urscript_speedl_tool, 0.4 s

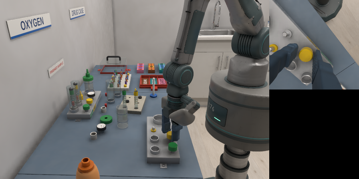R 140 488 681, 1 100 0, 49 0 -87, 40. Base. Camera 549, -1 40 92, 100 2 0

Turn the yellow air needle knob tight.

speedl(in_tool([0.034, -0.016, 0.001, 0.01, 0.01, -2.06]), a=5)
rq_move(140)
set_base([0.000, 0.000, 0.000])
